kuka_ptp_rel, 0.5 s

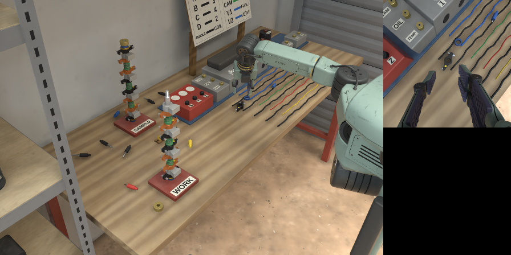R joints 58 94 -88 77 -106 82 58, 863 -264 844, 27 -25 -93, -62 -78 3, 45. Torso joints 613. Base. Camera -54 735 1674, 62 -50 -61, -63 -78 0

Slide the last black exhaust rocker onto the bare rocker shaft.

PTP_REL {A1 -8.09, A2 -3.50, A3 -3.25, A4 -16.09, A5 -3.13, A6 -1.68, A7 6.32}
